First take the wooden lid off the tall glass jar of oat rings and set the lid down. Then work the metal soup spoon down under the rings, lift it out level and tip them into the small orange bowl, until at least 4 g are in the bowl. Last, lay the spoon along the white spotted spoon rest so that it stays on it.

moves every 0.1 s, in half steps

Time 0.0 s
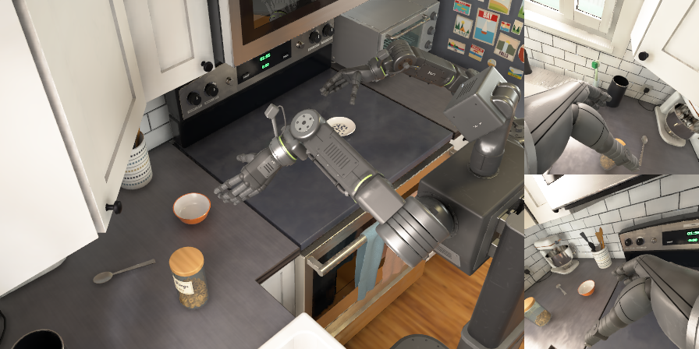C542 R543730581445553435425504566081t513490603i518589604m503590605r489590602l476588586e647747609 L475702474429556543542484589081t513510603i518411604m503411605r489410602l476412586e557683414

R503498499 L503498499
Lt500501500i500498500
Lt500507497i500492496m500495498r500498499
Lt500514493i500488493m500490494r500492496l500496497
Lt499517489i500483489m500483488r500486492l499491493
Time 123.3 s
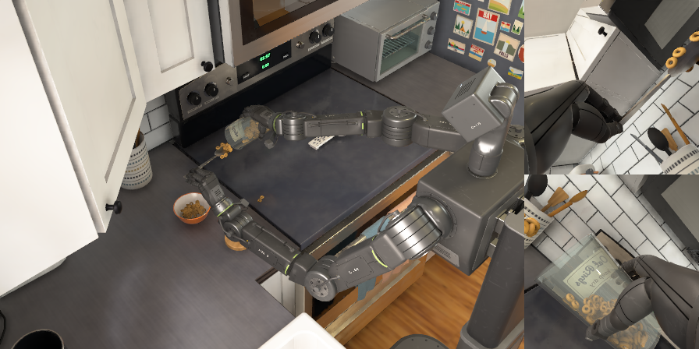C542 R479775607462582543440443557076t513494604i517584605m503582607r489583603l477589585e586749569 L438774553423502563498600495000t513468604i518457606m504457605r489458602l477460592e530801478

L461514448
L460516449497494501500
L461516448497494501500
L460516449498494499500
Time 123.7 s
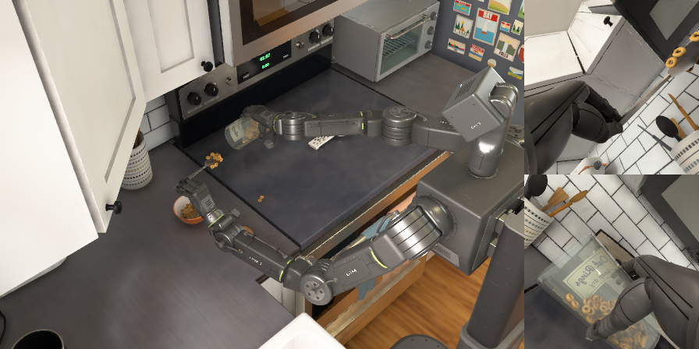C542 R479775607462582543440443557076t513494604i517584605m503582607r489583603l477589585e586749569 L431777545421502561498600493000t513468604i518457606m504457605r489458602l477460592e526800475

L459516447498494499500
L461516448498494499500
L461516448499494502500m500505497r501506497
L461516448497494501500
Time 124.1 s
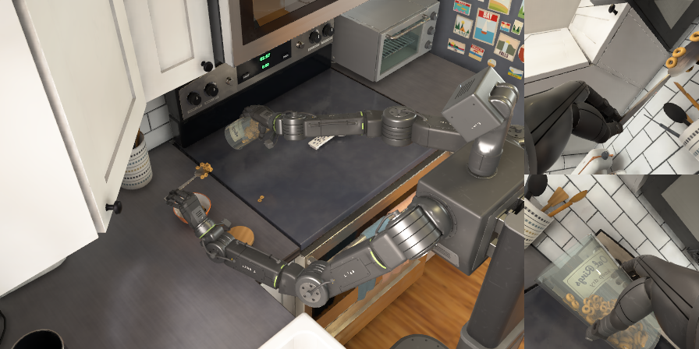C542 R479775607462582543440443557076t513494604i517584605m503582607r489583603l477589585e586749569 L425780537419503559498600492000t513468604i518457606m504457605r489458602l477460592e523797472

L460516449497494501500
L466518452498494499500
L473524460491494496500
L484530470483494494500
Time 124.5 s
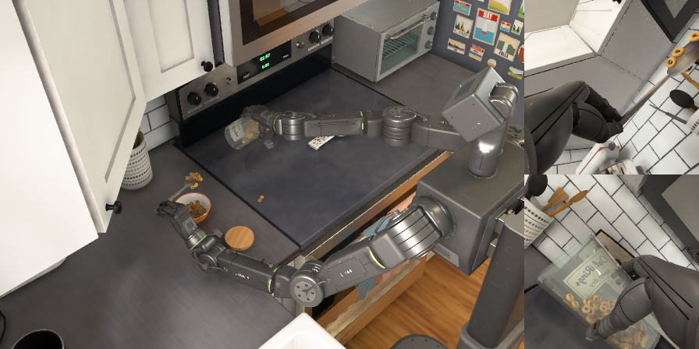C542 R479775607462582543440443557076t513494604i517584605m503582607r489583603l477589585e587749569 L419783530418503557498600491000t513468604i518457606m504457604r489459602l477460592e520794470

L494534481475494492500
L502538487469496490500
L507538495467496486500
L511536496465496485500
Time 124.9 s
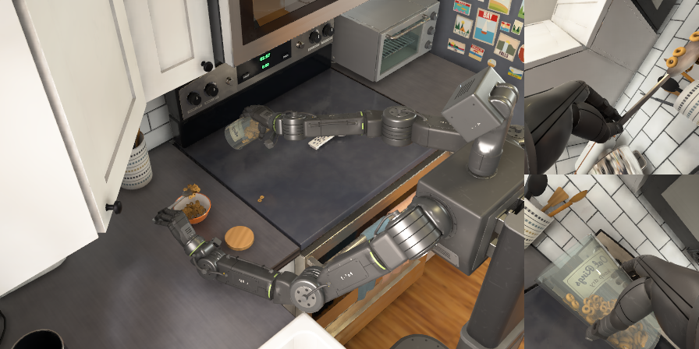C542 R479775607462582543440443557076t513494604i517584605m503582607r489583603l477589585e587749569 L417790527417516553504597477000t513468604i518457606m504457604r489459602l477460592e520795465

L512532499463494484500
L513526502461492483500
L512516503461490483500
L513508504460490481500
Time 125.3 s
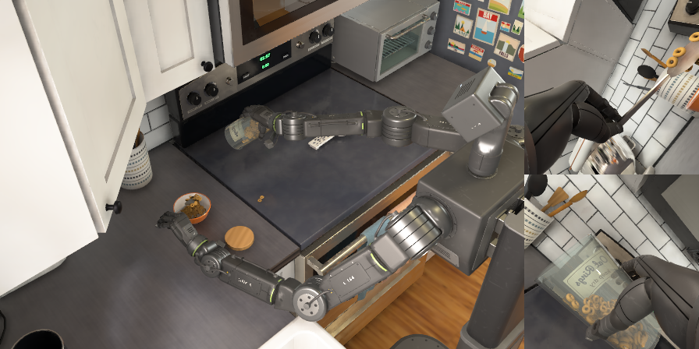C542 R479775607462582543440443557076t513494604i517584605m503582607r489583603l477589585e587749569 L418795527417533545513590458000t513468604i518457606m504457604r489459602l477460592e521796459

L511498505460486476500
L509490504460484472500
L510486507461482470500
L507482508462480468500
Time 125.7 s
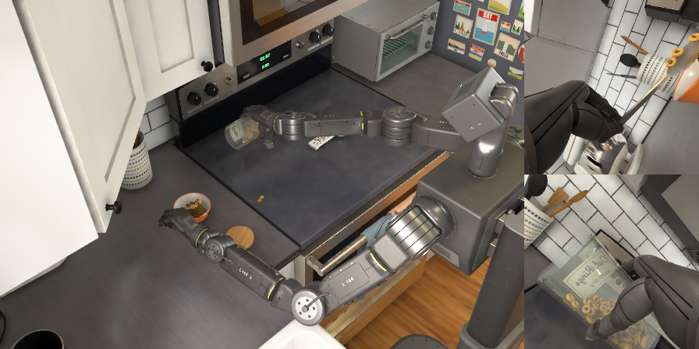C542 R479775607462582543440443557076t513494604i517584605m503582607r489583603l477589585e587749569 L419796528420552530529577443000t513468604i518457606m504457604r489459601l477460592e520794455

L507480508462480468500
L507480508460480467500
L510478507460480467500
L508478506462480468500
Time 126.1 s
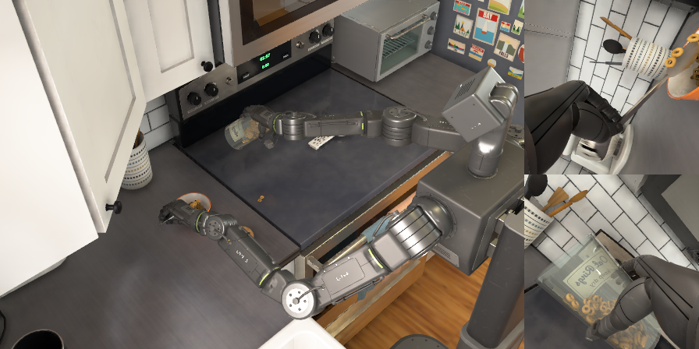C542 R479775607462582543440443557076t513494604i517584605m503582607r489583603l477589585e587749569 L420794528428569509547558433000t513468604i518457606m504457604r489460601l477460592e514787455

L508480506467484473500
L506484505474486476500
L505488503483492485500m499503498
hold
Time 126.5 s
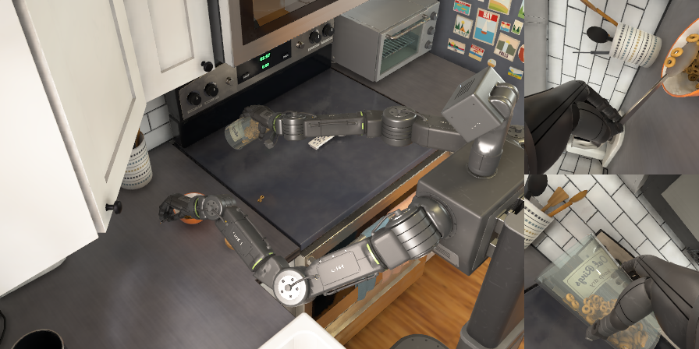C542 R479775607462582543440443557076t513494604i517584605m503582607r489583603l477589585e587749569 L421792529438578492559540430000t513468604i518457606m504457604r489460601l477460592e510782460

L504494500
Lm500502499
hold
hold
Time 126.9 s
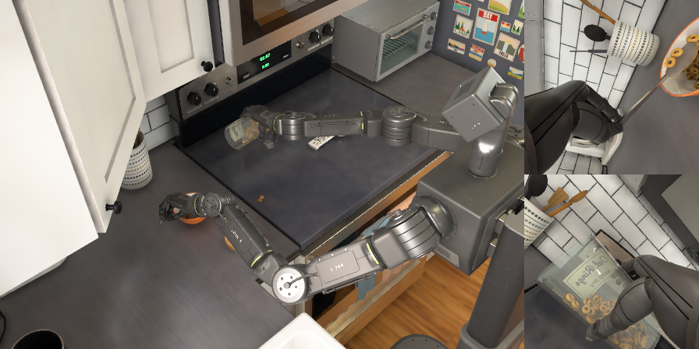C542 R479775607462582543440443557076t513494604i517584605m503582607r489583603l477589585e587749569 L421792529439579491560538430000t513468604i518457606m503457604r489460601l477460592e509781460

hold
R505500498495500506500 L502492501506500496500
R504502497488500512500 L499486502513500491500
R504508495478500518500 L496476507523500485500
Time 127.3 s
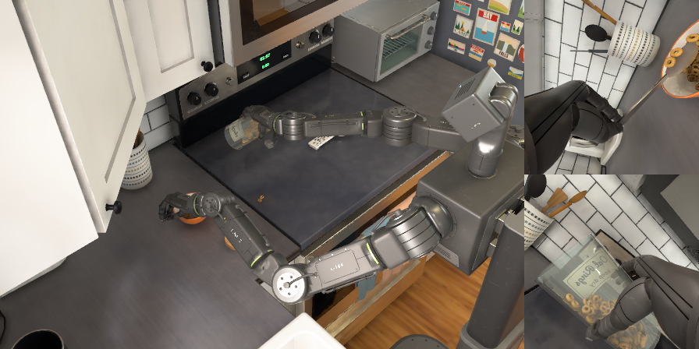C542 R479776607461582541442443558076t513494604i517584605m503582607r489583603l477589585e587749570 L421791529440580493561539431000t513468604i518457606m503457604r489460601l477460592e509781461

R503510495470500525500 L497468512530500479500
R503512495465500530500e512514517 L503464521534502481500
R503514495462500533500e513512520 L508464529532502484500
R507516499464502533500e518516522 L516466539529502492500
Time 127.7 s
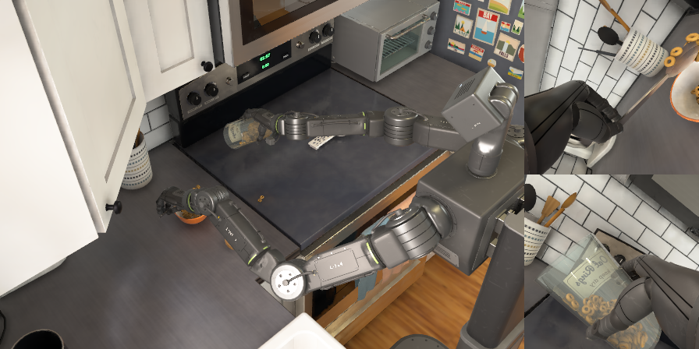C542 R478778606449582527449446567076t513494604i517584605m503582607r489583603l477589585e589752573 L420787532449586506564543437000t513468604i518457606m503457604r489460601l477460592e508780462

R510514503464502533500e520522523 L523468545524502496500
R515514510466506537500e524534523 L526468551523502498500
R522512515468508538500 L528468552522502500500
R524514519468510538500 L528472547520502501500
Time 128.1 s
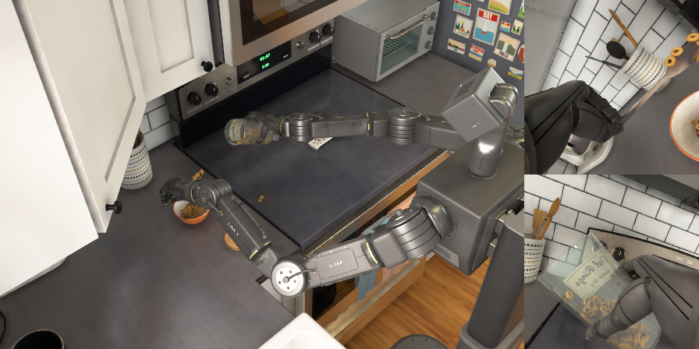C542 R479780607435575514461451578076t513494604i517584605m503582607r489583603l477589585e593756577 L423783540450585517565550442000t513468604i518457606m503457604r489460601l477460592e509781466

R527512522470510539500 L524476538515502501500
R527512518470510539500 L517484524
R528514516470510539500
R528516507469510541500
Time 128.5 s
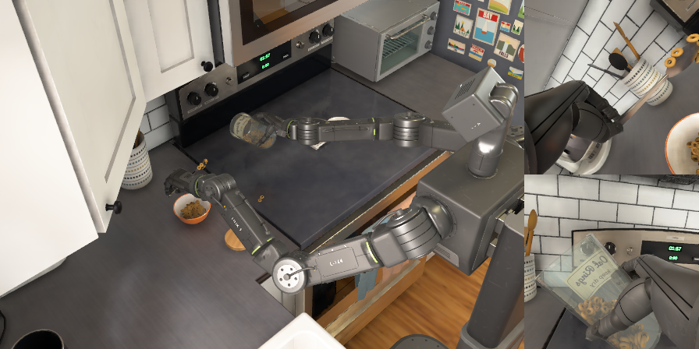C542 R481782609424564507473458586076t513494604i517584605m503582607r489583603l477589585e598763581 L426780545450584523564553445000t513468604i518457606m503457604r489460601l477460592e509782469

R527518500470508539500 L504496500502500501500
R529520490469500536500
R529520481467490531500
R529522472467480526500e545540517 Lt501475488i497521489
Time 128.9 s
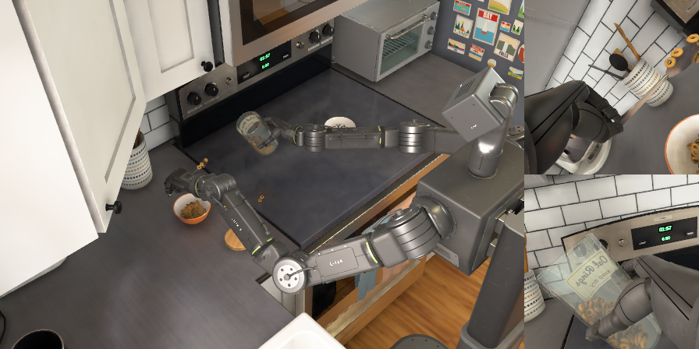C542 R485785609412547499483470594076t513494604i517584605m502582607r489583603l477589585e604771582 L426780545450583524564554445000t513468604i518457606m503457604r489460601l477460592e509782469

R529524463469472523500e547534518
R532526453470468521500
R532528444468466520500
R533530438468466520500
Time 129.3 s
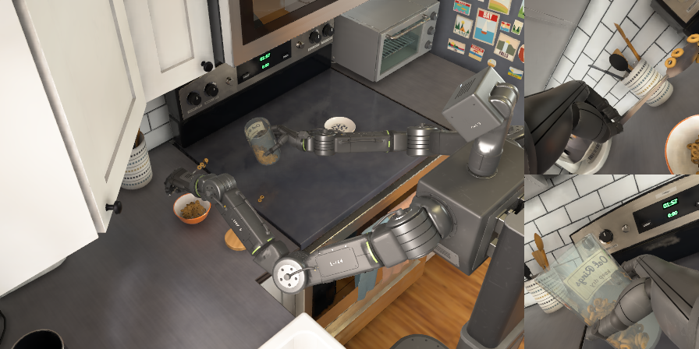C542 R488788603409537481473481594076t513494604i517584605m502582607r489583603l477589585e611777585 L426780545450583524564554445000t513468604i518457606m503457604r489460601l477460592e510782469

R531530437468466520500
R528534442471468519500
R522540451476472517500
R518550464483480512500
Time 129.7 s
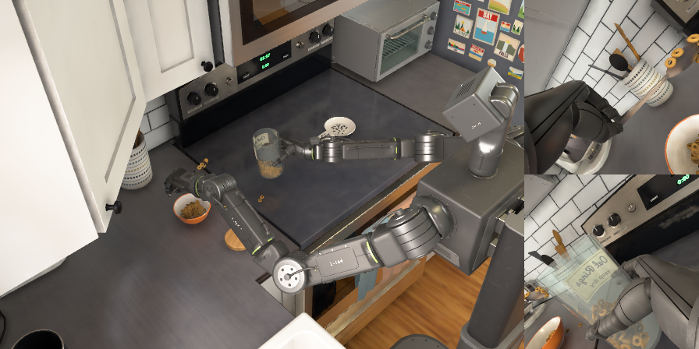C542 R493792593411523461458493591076t513494604i517584605m502582607r489583603l477589585e617784584 L426780545450583524564554445000t513468604i518457606m503457604r489460601l477460592e510782469

R513556478
R508554488
R505546494
R504534497
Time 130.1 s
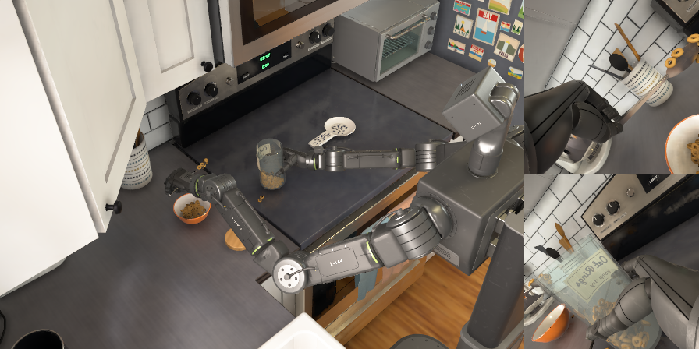C542 R494801589413517454452497588076t513494604i517584605m502582607r489583603l477589585e617789580 L426780545450583524564554445000t513468604i518457606m503457604r489460601l477460592e510782469

R505522498
R504512497
hold
R503502499
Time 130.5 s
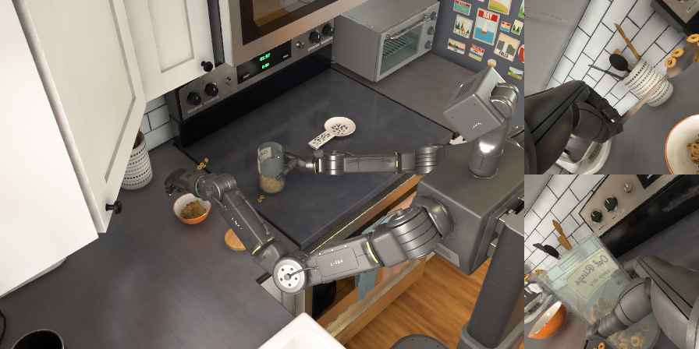C542 R494804589413517454452497588076t513494604i517584605m503582607r489583603l477589585e617791578 L426780545450583524564554445000t513468604i518457606m503457604r489460601l477460592e510782469

hold
L502498501
hold
R503498499500500500500
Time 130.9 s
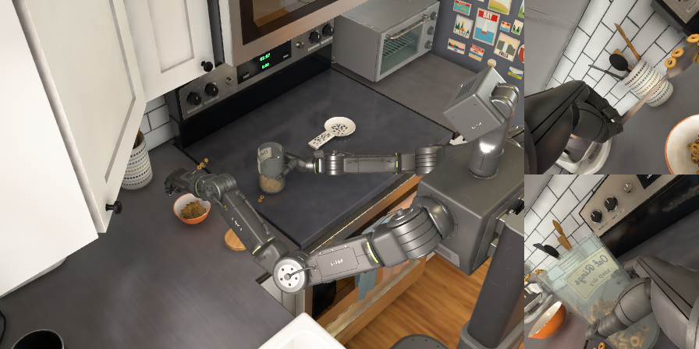C542 R494804589413517454453496588076t513494604i517584605m503582607r489583603l477589585e617791577 L426780545450583524564554445000t513468604i518457606m503457604r489460601l477460592e510781469

hold
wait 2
Rt501543498i500477502m500481498 L521492508
R506498501t500518502i500491502m500491500r500499500 L540484519500502500500t501474487i497522488r501504499
R515498505t500499500i500500501m500501500r500501500 L568474533
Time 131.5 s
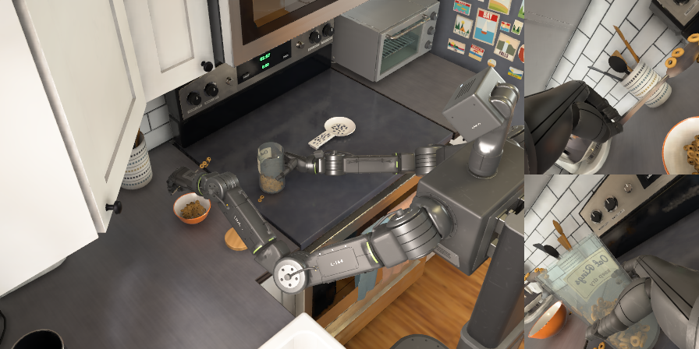C542 R494804589413517454453496588078t514493604i517585605m503582607r489583603l477589585e617791577 L428779547450583524564554445000t513468604i518457606m503457604r489459602l477460592e510782469

R529498514l500501500 L591464547502504501500
R549494524t500500501i500499500m500501500r500501500l500502499 L607458554502506501500m501502499r502506497
R567492532t500502501i500498501m500502500r500502500l500503498 L614456558502506501500
R577488538t500501501i500501500m500504500r500505500l500504497 L617458561502506501500
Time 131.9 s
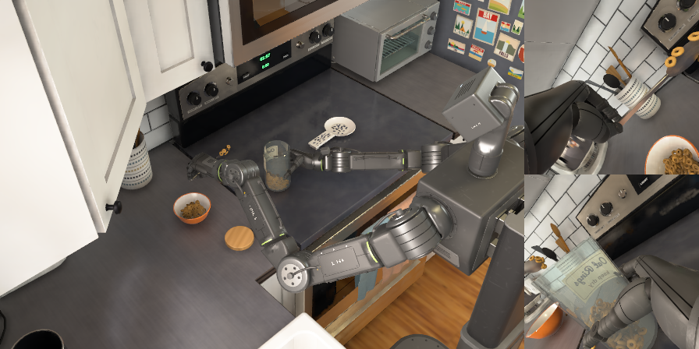C542 R501804593413517454453496588081t513488603i517587605m503584607r489585603l477592583e623792581 L443773555450583526562555444000t513468604i518457606m503457604r490459602l477460592e512785472

R584484539500500500500t500500499i500504498m500508498r500508498l500506495 L616458563502506501500
R590470535500504500500t500491496i500510494m500513494r500513494l499509492 L612462566502506501500
R598454532500508500500t500497499i500504498m500505498r500504498l500503497 L612466568502506501500
R605438531500512500500t500496498i500505497m500506496r500506496l499505495 L612472572502506501500
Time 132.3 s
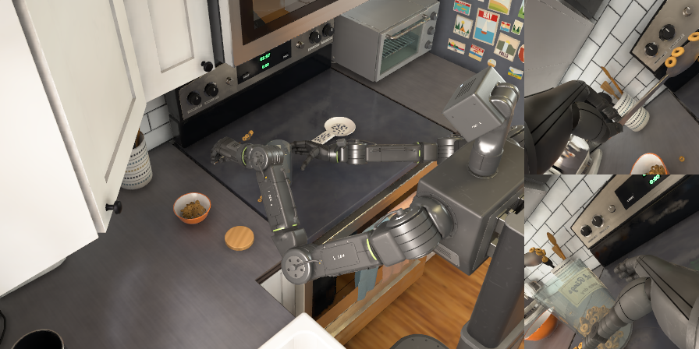C542 R514799599412517456455497589081t513484601i517594601m503594603r489595600l477597579e636791588 L460768565451582528560555442000t513468604i518457606m503457604r490459602l477460592e516787480

R610428529500514500500t500501500i500499501m500501499r500501499l500502498e606470543 L610478576502506501500
R613430533499514497500t499495496i500505497m500507495r500507496l498507493 L607482581502506501500
R617436539500514496500t499498498i500501499m500502499r500502499l499503497 L604490584502506501500
R619448549500514491500t500496498i500503498m500502499r500502499l499503497 L603494586502506501500
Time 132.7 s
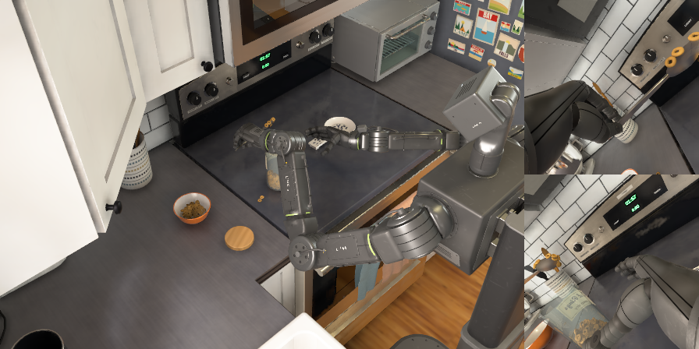C542 R529790604409519463462497592081t513482599i517597600m503599600r489600597l475602574e652786594 L474766576451582529558556441000t513468604i518457606m503457604r490459602l477460592e520788490

R621458557502516487500t500499500i501500500r500499501l501497503 L602496588502506501500e538494572
R624468565501516485500i500501500m500499501l501494506 L601498589502506501500
R626474570502516483500t500501501m501500500r500498501l501498502 L601498589502506501500
R625478572502516483500t500507502i500497501m500498500l500495504e606418512 L599498588504506502500
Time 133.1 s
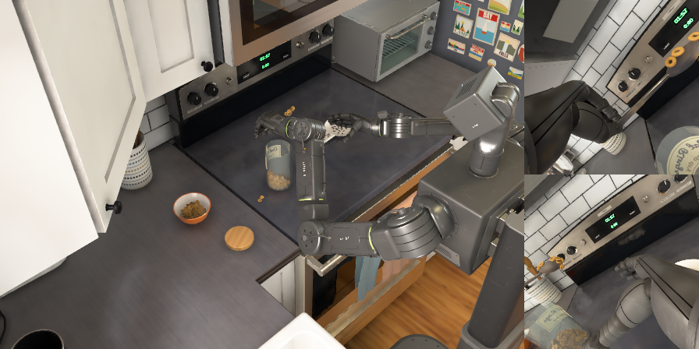C542 R550785615408527472471499596081t513481599i517598600m503598600r489598598l476598578e669776599 L491766592451582531556557440000t513468604i518457606m503457604r490459602l477460592e527787501

R624478574503516481500t500501500i500497501m500497501r500498501l500498502e602412505 L599500588504506502500
R624480574503518481500t500504501i500495502m500498501r500498501l500496503e597410498 L597504588504506502500
R624480574503518481500t500514504i500491503m500495501r500498501l500498501 L597512585502506501500e551480560
R624480574503518481500t500501501i500500501m500499502 L595520584502506501500e534470552
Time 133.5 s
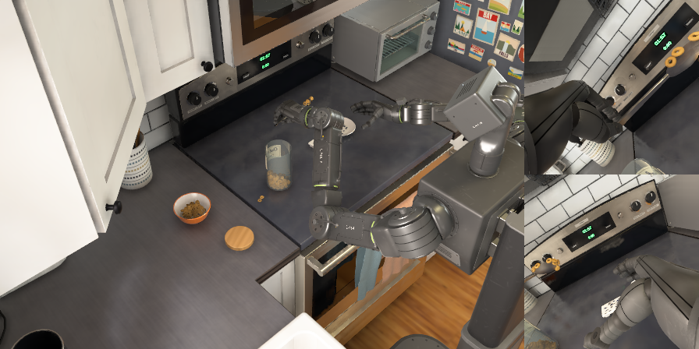C542 R568783627409536480479501598081t513491602i517590602m503594601r489596599l477593582e685763599 L506767606452581534554558439000t513468604i518457606m503457604r490459602l477460592e534785511

R624480574503516481500t500506502i500498501m500498501r500498501l500498501 L593528583502506501500e517458546
R625480572503516481500t500493498i500504499m500501501 L591538582502506501500e506448543
R625480572503516481500t500501500i500498501m500498501r500497502l500498502 L586546580502506501500e505442545
R625480572503518481500t500513502i500492502m500495501 L584554579502506501500e513438546
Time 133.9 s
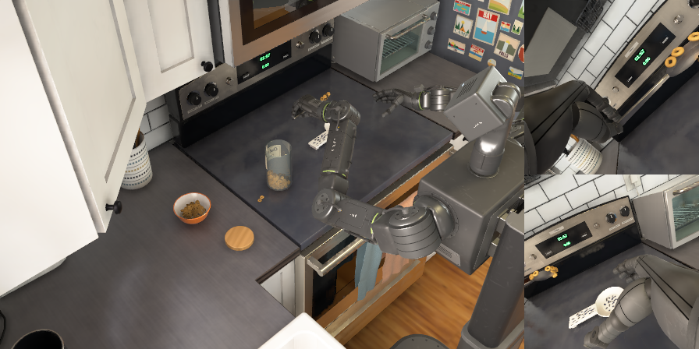C542 R587780639411545489488501599081t513489602i518592603m503593603r489594600l477591583e697751595 L520773620452580535552558437000t513468604i518457606m503457604r490459602l477460592e537778518

R623480571503518481500t500501501i500499501m500499501r500498501l500498502 L582560578503506499500e525436550
R623480571503518481500t500507502i500497501m500498501 L580562577503506499500e542436556
R620480570502516483500t500512503i500493503m500494502 L578562573503506499500e556436558
R604482560501514485500t500510502i500493502m500495501 L567554564e565444554
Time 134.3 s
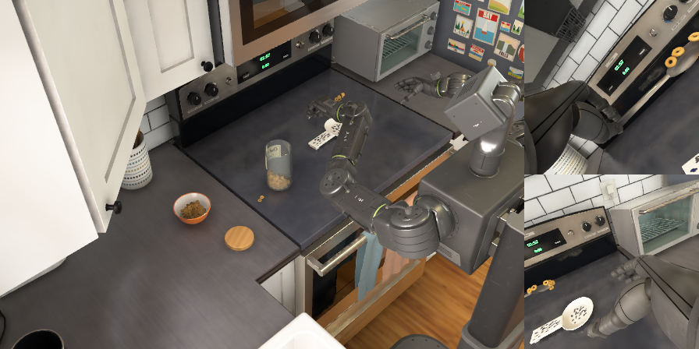C542 R606778651415553497497501600073t513501606i517585606m503588605r489592601l477589585e705743589 L532783633453580537549559436000t513468604i518457606m503457604r490459602l477460592e542769527

R584486548502512487500t500497500i500501500m500499501r500499501 L551542550e563454544
R553490528t500486497i500506498m500503500 L532526529e548470530
R529492514t500486497i500508497m500503500
hold
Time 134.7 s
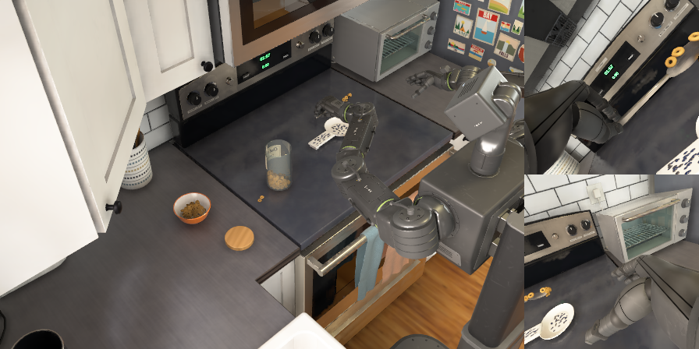C542 R615777657418557501501500600081t512490603i517587605m503590605r489591602l477589585e708741586 L538787638453580538549559436000t513468604i518457606m503457604r490459602l477460592e549763532

hold
hold
hold
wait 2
R496500494 L498498495
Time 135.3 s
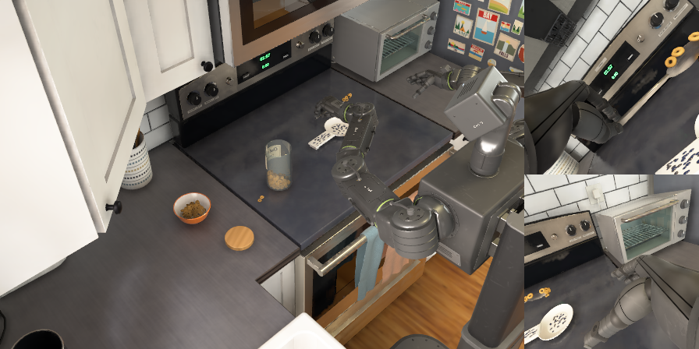C542 R615777657418557501501500600081t512488603i517586605m503590605r489591602l477589585e709740586 L538787638453580538549559436000t513468604i518457606m503457604r490459602l477460592e550763532

R494500495 L496498494
R494500495 Lt503474487
L496498494
hold
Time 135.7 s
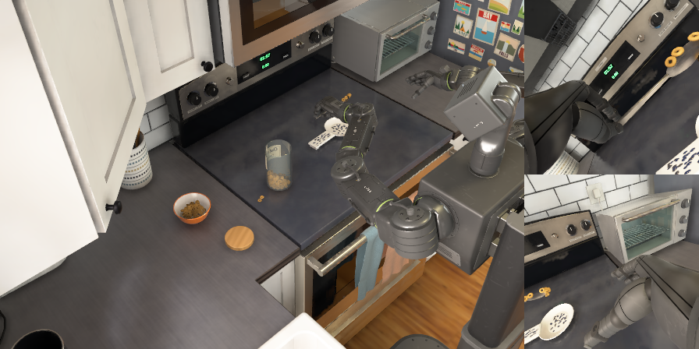C542 R614777657418557501501500600081t512488603i517586605m503590605r489591602l477589585e708741586 L537787638453580538549559436000t513468604i518457606m503457604r490459602l477460592e549763532

hold
hold
L498510495
L496524494502502501500e502502501
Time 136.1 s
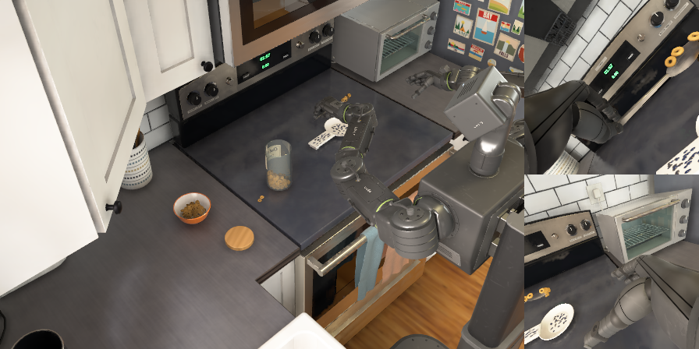C542 R614777657418557501501500600081t512488603i517586605m503590605r489591602l477589585e708741586 L537788638453580538549559436000t513468604i518457606m504457604r490459602l477460592e549763532

L495544493501502503500e504506500
L491558491
L489568490501502503500
L490572488
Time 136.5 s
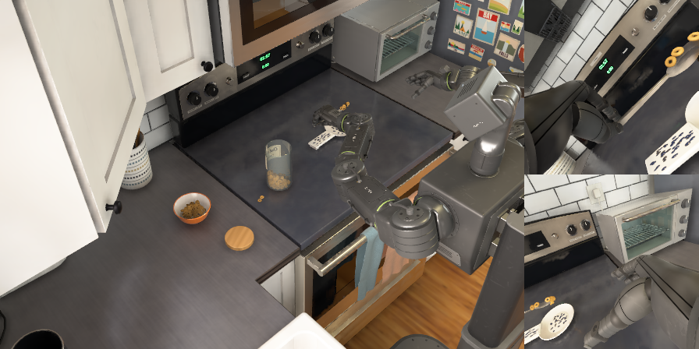C542 R614777657418557501501500600081t512488603i517586605m503590605r489591602l477589585e708741586 L536797637452579539548560436000t513468604i518457606m504457604r490459602l477460592e549765531

L492570489501502503500
L494568490
L495558493m500501500
L498550495
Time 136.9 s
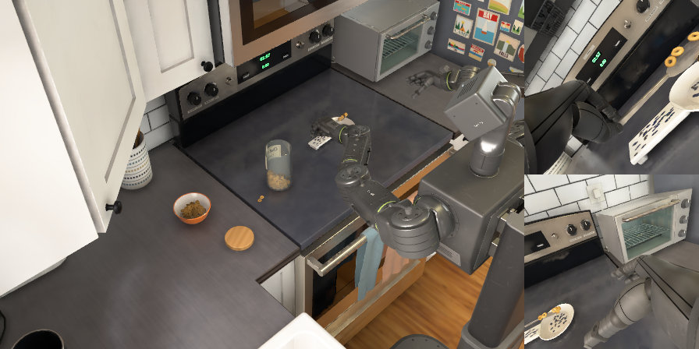C542 R614777657418557501501500600081t512488603i517586605m503590605r489591602l477589585e708741586 L535807637452578539547561436000t513468604i518457606m503457605r490459602l477460592e552770531

L500538496
L501530494
L500520496
R498498495 L500512496t501480491i498516492r501504498
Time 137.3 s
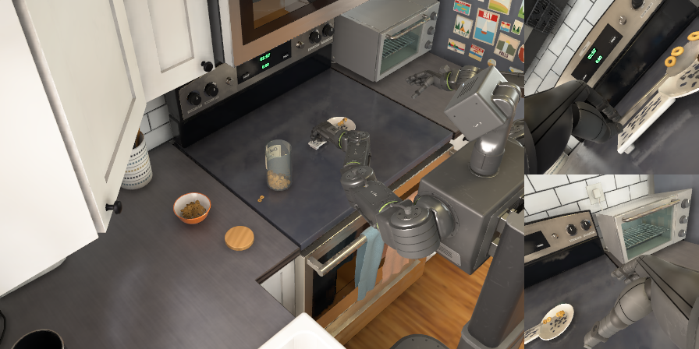C542 R614777657418557501501500600081t512488603i517586605m503590605r489591602l477589585e708741586 L535812637452578539547561436000t513468604i518457606m503456605r490459602l477460592e556771531

L500506496t500493498i499506498m500501500r500501499
Lt500501500i500499500m500499500r500499500
Lt500501500i500499500m500498500r500499500l500498500
Lt500501500i500498500m500497500r500498500l500497500
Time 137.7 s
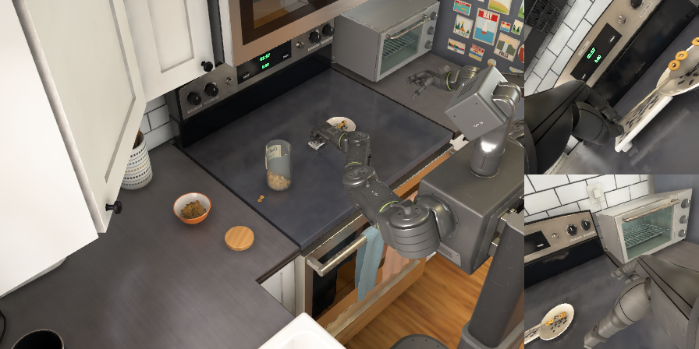C542 R614777657418557501501500600081t512488603i517586605m503590605r489591602l477589585e708741586 L535813637452578539547561436002t513470605i518457606m503455605r490458602l477460592e557771531

Lt500501500i500495501m500497500r500497500l500497500
Lt500504499i500491499m500494500r500493500l500494500
Lt500507499i500490498m500493500r500490500l499487500
Lt500505500i500488499l499490500
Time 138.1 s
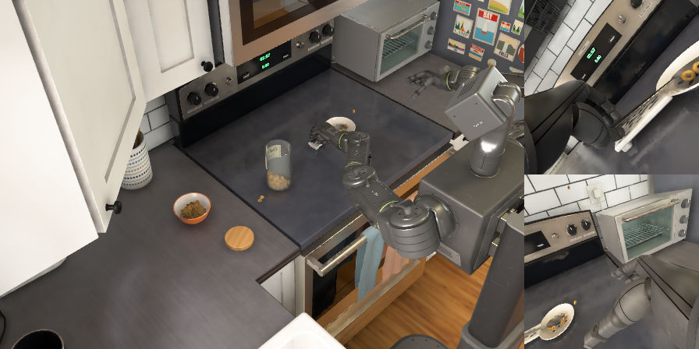C542 R614777657418557501501500600081t512488603i517586605m503590605r489591602l477589585e708741586 L535813637452578539547561436013t513475604i518449605m503449605r490450602l476450592e557771531

Lt500502500i500495500r500495500l499492500
Lt500503501i500498501m500497501r500496500l501494500
L501496494m500498500l501496500
L501492494t500505501i500498500m500496500r500496500l501496500
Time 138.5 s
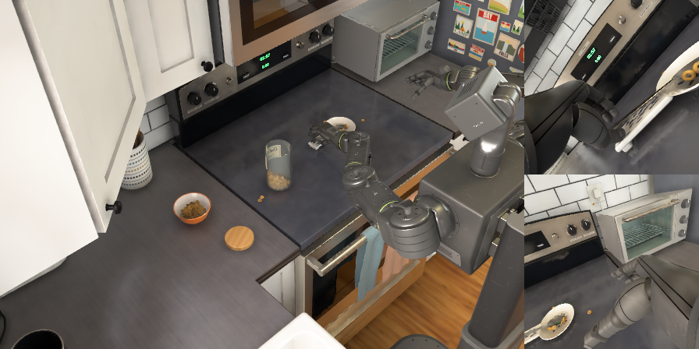C542 R614777657418557501501500600081t512488603i517586605m503590605r489591602l477589585e708741586 L535813637452578539547561436018t513476604i518445606m503445605r490445602l477443592e557771531

L502486492t500508501i500497500m500496500r500496500l500496500
L502480492t500507500i500498500m500498500r500498500l500498500
L504478493t500510500i500495500m500495500r500495500l500495500
L504474493t500502500i500498500m500498500r500498500l500498500
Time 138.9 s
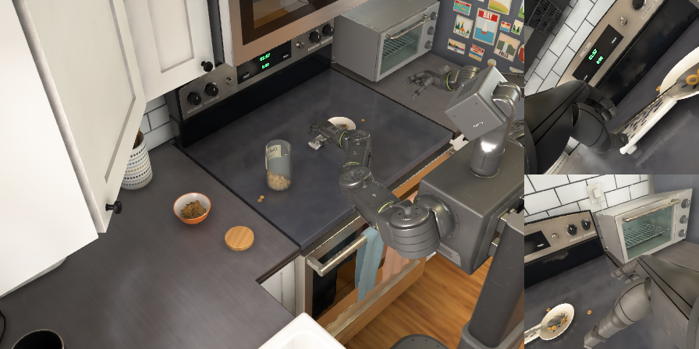C542 R614777657418557501501500600081t512488603i517586605m503590605r489591602l477589585e708741586 L535811636452578539547561436032t513485605i518441606m503441605r490440602l477439592e554771530

L506462492t500504500i500493500m500493500r500493500l500493500
L505448489t500499500i500497500m500497500r500497500l500497500e467482495
L508432488t500505500i500492500m500492500r500493500l500493500
L508426488t500501500i500498500m500498500r500499500l500498500
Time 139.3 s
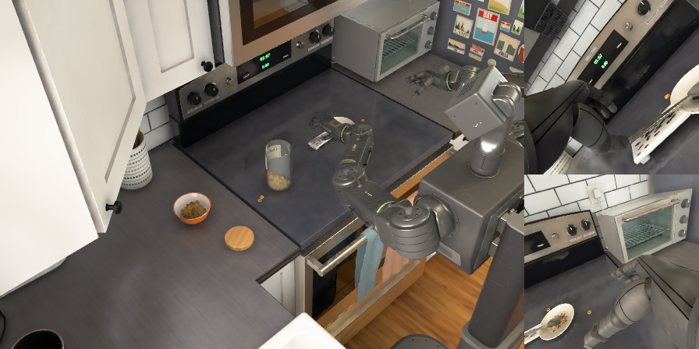C542 R614777657418557501501500600081t512488603i517586605m503590605r489591602l477589585e708741586 L536803635452578539547561436040t513487605i518434606m503434605r490434602l477432592e550770530

L507430490t500506500i500494500m500494500r500494500l500494500
L504442491
L504460493
hold
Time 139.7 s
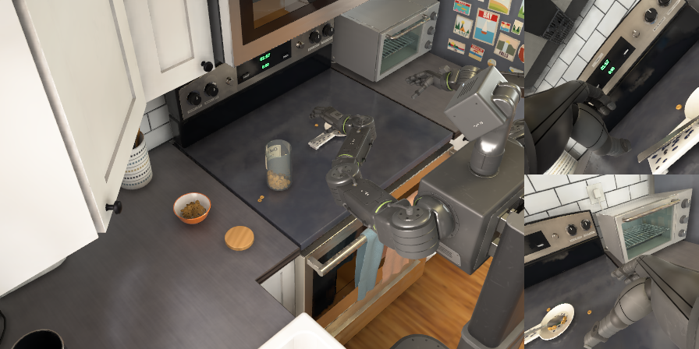C542 R614777657418557501501500600081t512488603i517586605m503590605r489591602l477589585e708741586 L537795634452578539547561436049t512491605i518430606m503430605r490430602l477428592e546767529

hold
hold
hold
L495488482505502494500t500502500i500498500m500498500r500498500l500498500e473492491
L492478463510500485500e444488477
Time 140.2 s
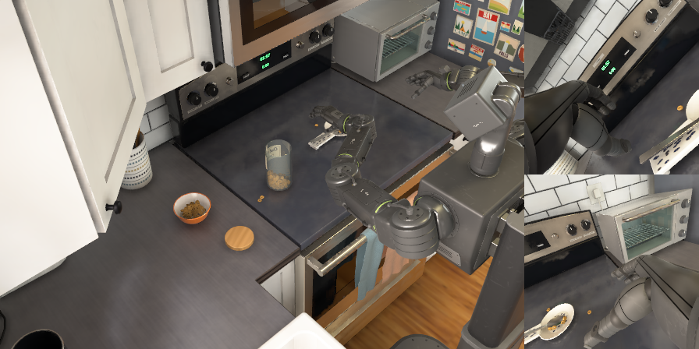C542 R614777657418557501501500600081t512488603i517586605m503590605r489591602l477589585e708741586 L537794634452578540547561436050t512492605i518430606m503429605r490429602l477427592e545766529

L483460434515500474500t500504500i500496500m500496500r500496500l500497499e409492453
L478448409520500463500e393502432
L474440394523500458500t500504500i500496500m500496500r500496500l500496499e390510415
L473436387525498454500t500503500m500497500r500497500e400516409
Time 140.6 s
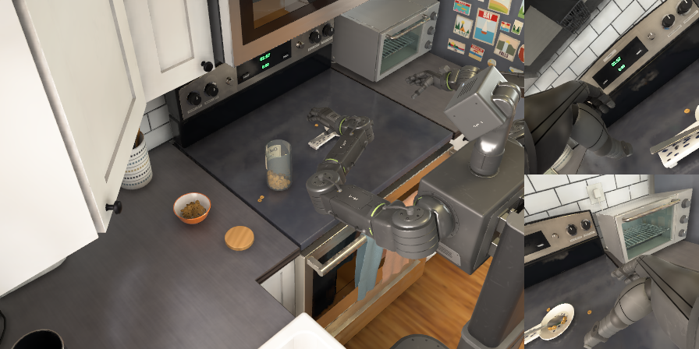C542 R614777657418557501501500600081t512488603i517586605m503590605r489591602l477589585e708741586 L535788624465581547556559441058t512496605i518425606m503425605r490425602l477426592e529766520

L469438387527498453500t500505500i500496500m500496500r500495500l500494498e410518402
L466442388527498453500m500497500e419520398
L460450387527498453500t500505500i500495500m500495500r500496500l500495498e427522391
L452458388525498452500r500497500e434522383
